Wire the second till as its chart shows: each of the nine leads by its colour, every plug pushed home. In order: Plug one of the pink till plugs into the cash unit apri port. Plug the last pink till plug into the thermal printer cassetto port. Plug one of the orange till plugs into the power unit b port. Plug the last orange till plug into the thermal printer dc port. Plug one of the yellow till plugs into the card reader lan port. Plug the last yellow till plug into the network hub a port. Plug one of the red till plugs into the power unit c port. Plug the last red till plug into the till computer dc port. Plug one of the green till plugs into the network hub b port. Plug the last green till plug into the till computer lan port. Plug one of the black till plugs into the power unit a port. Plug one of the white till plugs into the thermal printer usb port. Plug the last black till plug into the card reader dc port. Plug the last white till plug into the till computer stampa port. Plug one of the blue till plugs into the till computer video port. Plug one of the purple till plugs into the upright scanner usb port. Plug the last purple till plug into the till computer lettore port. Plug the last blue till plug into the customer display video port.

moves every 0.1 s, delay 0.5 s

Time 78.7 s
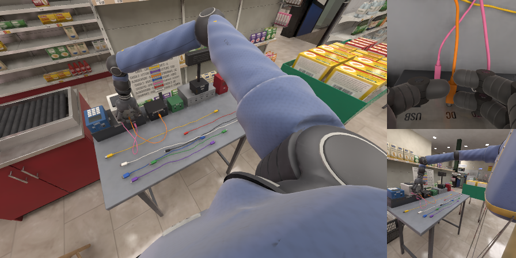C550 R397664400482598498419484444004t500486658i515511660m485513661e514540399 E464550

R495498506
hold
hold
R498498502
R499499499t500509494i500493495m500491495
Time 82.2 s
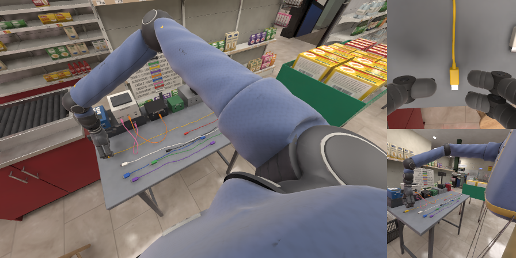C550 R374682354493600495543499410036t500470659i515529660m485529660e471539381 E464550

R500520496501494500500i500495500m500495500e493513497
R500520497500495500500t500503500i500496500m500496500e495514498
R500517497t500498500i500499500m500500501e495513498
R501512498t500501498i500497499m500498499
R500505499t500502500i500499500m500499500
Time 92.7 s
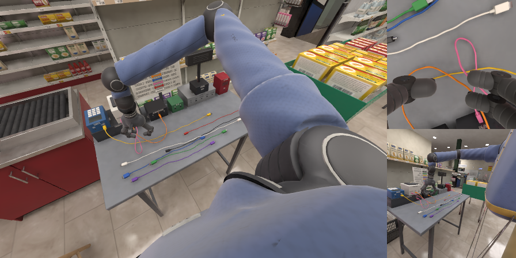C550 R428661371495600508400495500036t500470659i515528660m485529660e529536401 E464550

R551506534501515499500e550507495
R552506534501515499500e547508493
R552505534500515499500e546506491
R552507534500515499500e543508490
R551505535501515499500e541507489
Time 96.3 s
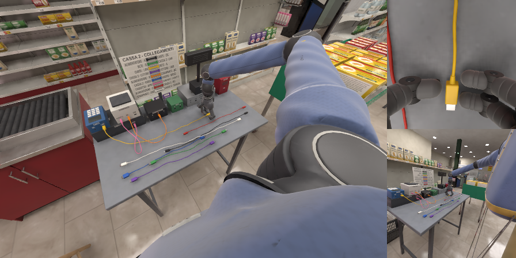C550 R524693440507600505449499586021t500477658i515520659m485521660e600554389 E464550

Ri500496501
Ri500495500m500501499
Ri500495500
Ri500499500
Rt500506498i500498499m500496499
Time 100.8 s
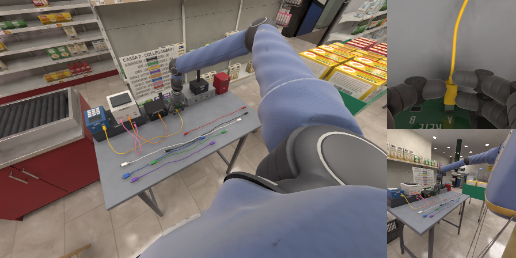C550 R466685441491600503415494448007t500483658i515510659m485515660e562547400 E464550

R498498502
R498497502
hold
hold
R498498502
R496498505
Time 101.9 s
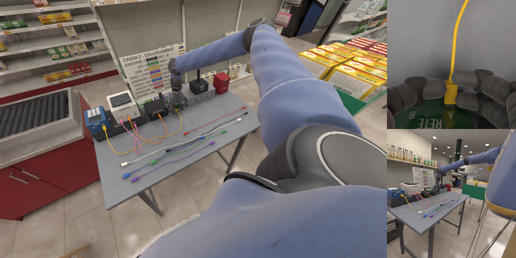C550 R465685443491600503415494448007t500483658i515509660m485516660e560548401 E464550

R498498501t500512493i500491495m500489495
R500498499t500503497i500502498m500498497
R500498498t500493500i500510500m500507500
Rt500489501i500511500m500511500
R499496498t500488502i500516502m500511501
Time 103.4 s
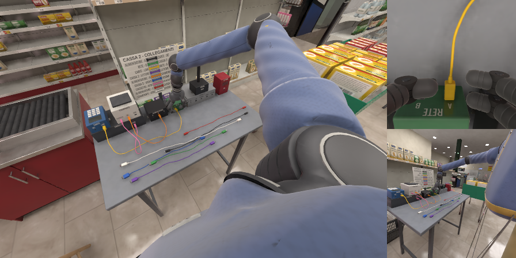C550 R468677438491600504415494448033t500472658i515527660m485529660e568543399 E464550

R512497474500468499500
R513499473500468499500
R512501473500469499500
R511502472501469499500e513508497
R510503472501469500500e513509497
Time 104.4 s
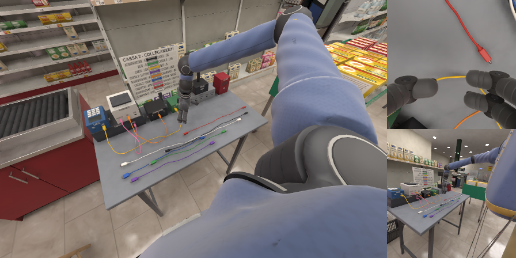C550 R483673409491600498495498400032t500472658i515527660m485527660e587540394 E464550

R502516491500488500500
R501510496500495500500
hold
hold
hold
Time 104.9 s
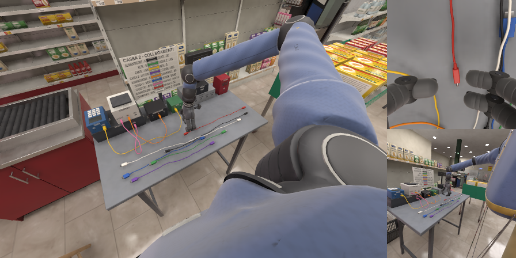C550 R487680398493600495546499411032t500472658i515527660m485527660e590546394 E464550

hold
hold
R499498499
hold
hold
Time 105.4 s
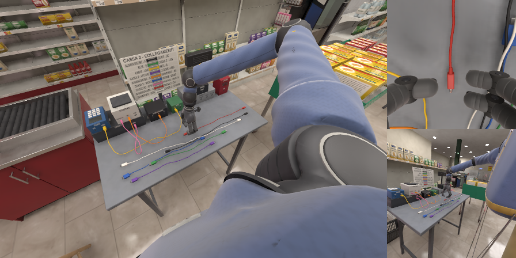C550 R488683397493600495550499414032t500472658i515527660m485527660e589547394 E464550

hold
R497506497500498500500t500504500i500495500m500495500
R495514496500496500500
R495519496500496500500t500504500i500495500m500495500
R496520496501496500500t500503500i500497500m500496500
R497517497t500503500i500498500
R499512498t500500499m500499499
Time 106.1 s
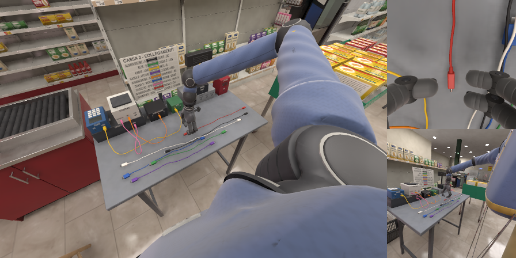C550 R487683397493600495550499414032t500472658i515527660m485527660e588547394 E464550

R500505499t500503498i500496498m500496498
R500501498t500500499i500499500m500499500
Rt500502499i500498499m500497499
Rt500500501i500502501m500502501
Rt500503501i500497501m500497500
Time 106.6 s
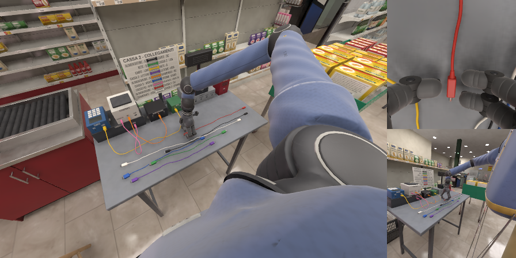C550 R486694396494600495556499417020t500478659i515521660m485520660e584552395 E464550

R500498499t500504501m500496501
R501499500t500504501i500496501
Rt500504501i500496501m500496501
R500499499t500504500i500496500m500495500
Rt500499500i500496501m500500499
Rt500500499i500501500m500499499
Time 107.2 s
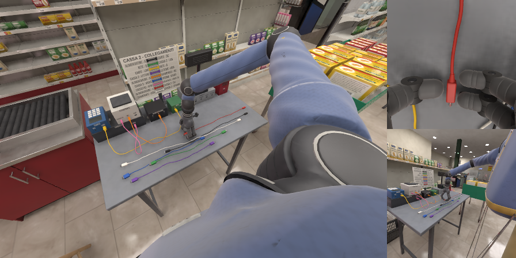C550 R485695396493600495556499417015t500480658i515517659m485518659e584553396 E464550

Rt500505497i500496498m500495497
Rt500511494i500493496m500490496
Rt500514492i500490495m500488494
hold
hold
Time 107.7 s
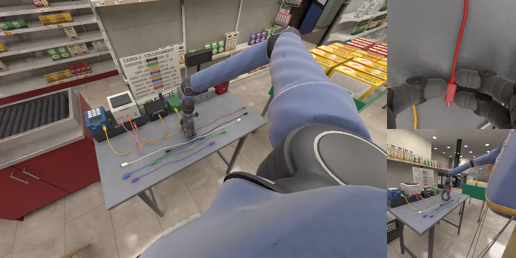C550 R486694396493600495556499417008t500483659i515512660m485514660e584553396 E464550

Ri500491495m500488494
hold
hold
hold
R500491498
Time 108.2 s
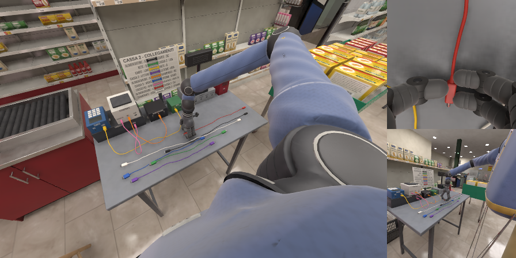C550 R486695396493600495556499417005t500485658i515511659m485513660e584553395 E464550

R499483499500501500500e504491500
R497476500499507500500
R493472501498515499500
R488474503498522499500
R481477505498527499500
R476484507497530499500e483497505
R472491509497530499500
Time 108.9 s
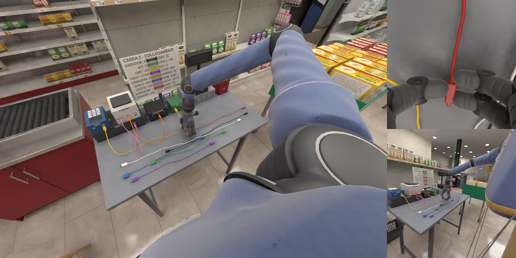C550 R485689396493600495552499415005t500485658i515511659m485513660e585549395 E464550

R472496511497530500500
R473500512497530500500
R475501515497530501500
R477502516498529501500e485509504
R479503519498530501500e486509503
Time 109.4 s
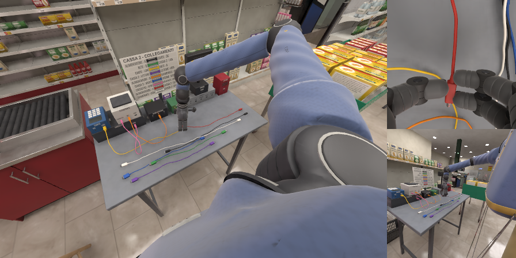C550 R475680400492599494505494400005t500485658i515511659m485513660e579547397 E464550

R480504520498530502500e488511503
R482505522498530502500
R484505523499528503500
R485506523500520502500
R485505522500511501500
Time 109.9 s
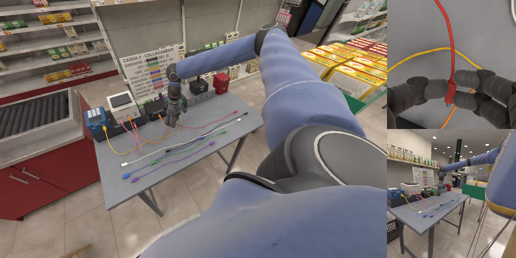C550 R461680409488599494451489414005t500485658i515511659m485513660e570551399 E464550

R487504519500505501500
R490503515e489503501
R495501507
hold
R501498498501500500500
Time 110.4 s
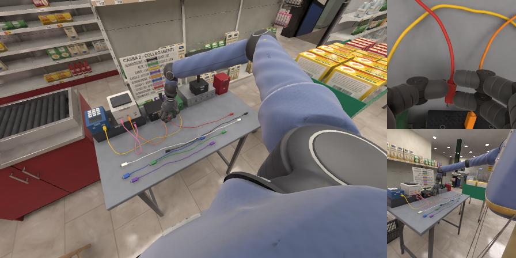C550 R452684422483599497420485442005t500485658i515511659m485513660e564557400 E464550

hold
R499498500
R496498504
R493498507
R493498507501501500500
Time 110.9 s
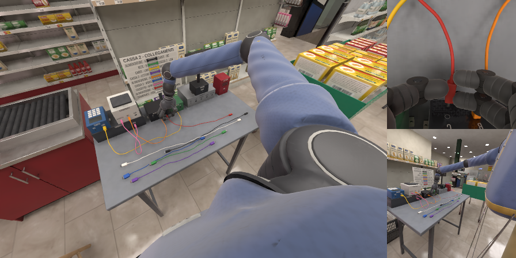C550 R450686426483598497419484443005t500485658i515511659m485513660e561558400 E464550

R495498506
R497498504
R497498503
hold
hold
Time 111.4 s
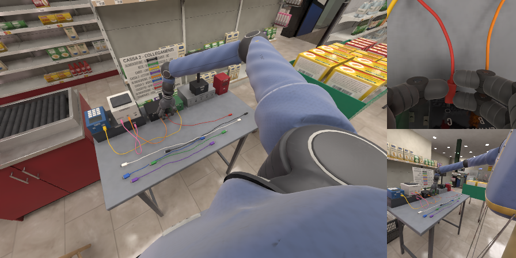C550 R448686429483598498419485443005t500485658i515511659m485513660e559558401 E464550

hold
R498498503
R496498506
R495497507
R494497508
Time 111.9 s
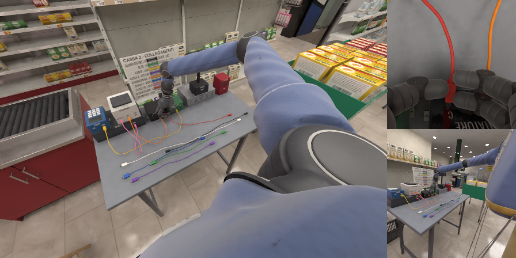C550 R447686431483598498419485443005t500485658i515511658m485513660e557558401 E464550

hold
hold
hold
R498498502t500511494i500493497m500490495
R500498499t500501498i500502499m500499497
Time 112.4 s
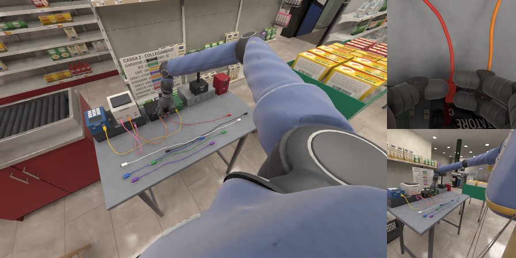C550 R445686433483598498419485443004t500485658i515511658m485513660e555559401 E464550

Rt500491500i500511501m500510499
Rt500487501i500512501m500511500
R499495499t500486502i500514502m500514501
R499492497t500493501i500508501m500513502
R501487495t500498500m500511501
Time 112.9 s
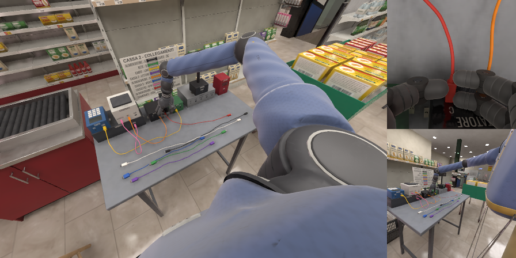C550 R446686433482598499419485443005t500485658i515512658m485513660e556559401 E464550

R504483491m500507501e505490500
R509478485t500501500m500499500e511488500
R513476478m500496500
R518478468500503499500
R524483461500508499500m500497500
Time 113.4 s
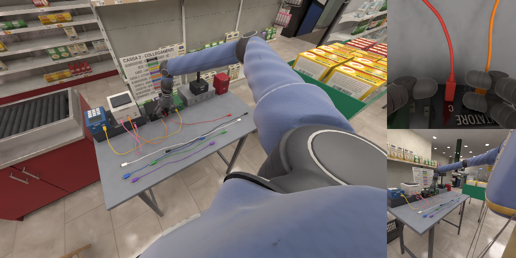C550 R446684432482598499419485443034t500471659i515526660m485529660e557557401 E464550

R535489463500516499500
R547494471500523498500
R556498488500526498500e546498487
R560500504500527498500
R561501513500527497500
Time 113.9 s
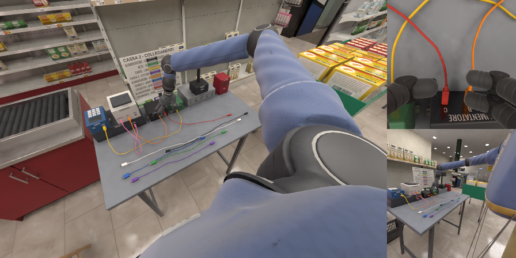C550 R455673419483599501416486448033t500472659i515527660m485527660e570552399 E464550

R562502515499527497500
R561501517499527497500e538500483
R561501517500527497500e537500482
R560501517500526497500e535499482
R561501516499526497500
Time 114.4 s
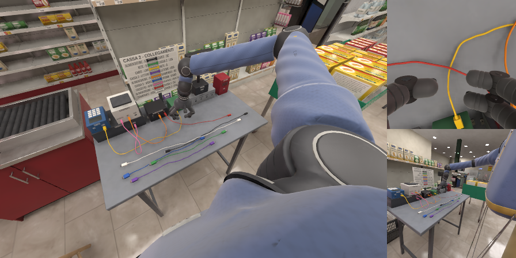C550 R484672416488599509401489492032t500472659i515527660m485527660e594552392 E464550

R561500517499527497500
R561501517499527497500
R560501517499527498500
R559501516499526498500e521500485
R554502514499524498500e517500487
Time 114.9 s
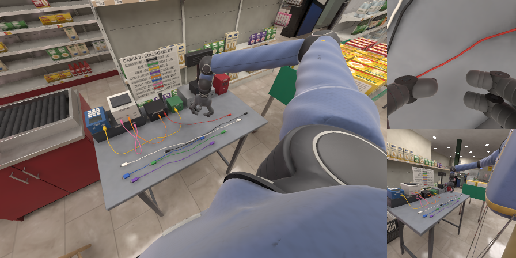C550 R517674426497599511409493541032t500472659i515527660m485527660e615552382 E464550

R548503513499521498500e513501490
R540507511499518498500
R532510509500515498500
R519513505500510499500
R509514501500505499500
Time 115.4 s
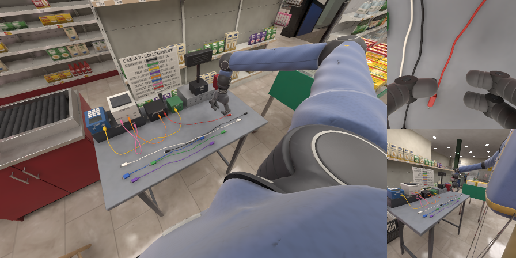C550 R548676436505600507439497579032t500472659i515527660m485527660e628553372 E464550

R503508499
hold
hold
hold
R499506500500500501500t500504500i500496500m500496500
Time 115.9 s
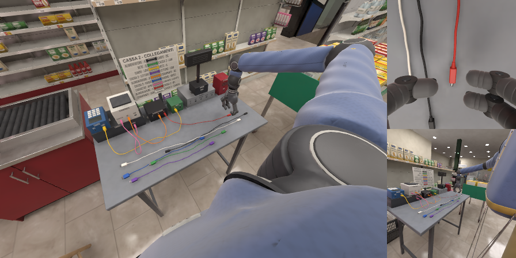C550 R563682440508600503460500592032t500472659i515527660m485527660e630555370 E464550

R498514501i500495500m500495500
R499519500t500504500i500495500m500495500
R499519500501499501500t500503500i500496500m500496500
R500516499t500500499i500500501m500499500
R500511499t500501498i500498499m500498499
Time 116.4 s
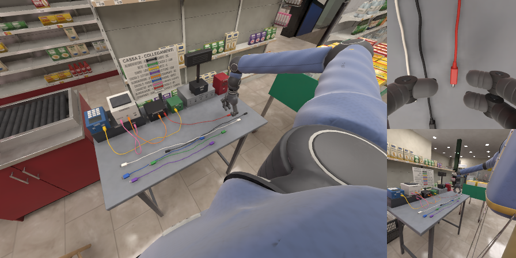C550 R563684440508600504460500592031t500473659i515526660m485526660e630555370 E464550

R500505498t500502500i500499500m500499500
Rt500502499i500497499m500498499
Rt500505498i500496499m500495498
Rt500506497i500494498m500494498
Rt500502501i500498501m500497501
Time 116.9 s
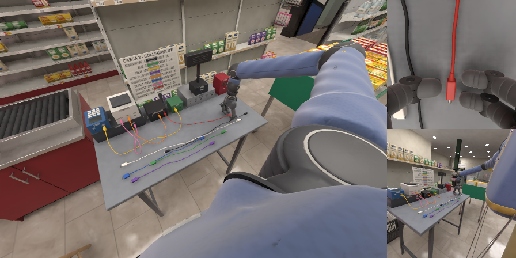C550 R563694441507600504459499591022t500476658i515521660m485521660e628558372 E464550

Rt500502503i500497502m500497502
Rt500502503i500497502m500497502
Rt500504501i500496501m500496501
Rt500499500i500496501m500499500
Rt500500499i500500501m500499499
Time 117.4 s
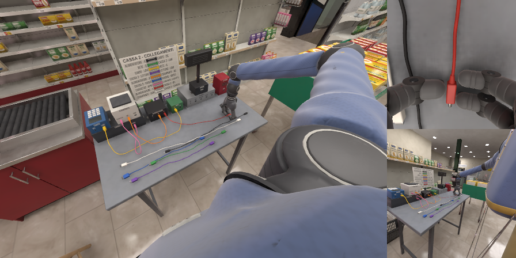C550 R563695441507600504459499591011t500482656i515516658m485515658e628558372 E464550

Rt500506497i500496498m500495497
Rt500512494i500493496m500491495
Rt500514492i500490494m500488494
Rt500513492
Rt500513492
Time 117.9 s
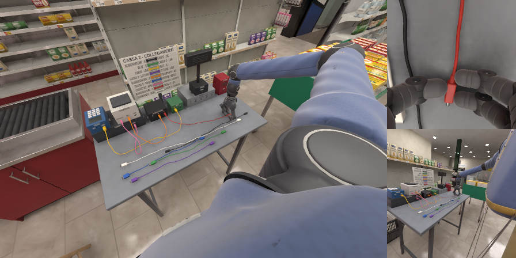C550 R563695441507600504459499591008t500482659i515512660m485514661e628558372 E464550

hold
Rm500488494
hold
hold
hold
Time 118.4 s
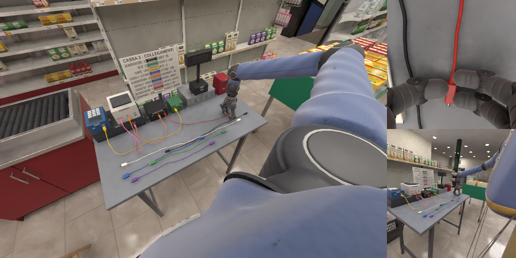C550 R563695441507600504459499591004t500485658i515511659m485513660e628558372 E464550

R499491499
R498483498500499500500
R495475498501494500500e502493499
R490472497500487500500e502490499
R479472496500479500500
R469477494500473500500
R462485494500471500500
R460492494500470500500
R459496493500470500500
